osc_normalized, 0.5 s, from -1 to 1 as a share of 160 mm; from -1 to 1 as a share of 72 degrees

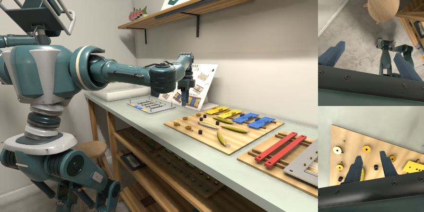R 280 -559 98, 0 1 -100, 99 -11 0, 40. L 365 369 236, 0 0 -100, 0 -100 0, 110. Base. Camera -576 -693 327, 92 29 -28, 29 -96 -3

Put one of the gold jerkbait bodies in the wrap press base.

[-0.449, -0.576, -0.166, 0.003, 0.002, -0.236, 0.28, 0.000, 0.000, 0.000, 0.000, 0.000, 0.000, -1.00, 0.000, 0.000, 0.000]
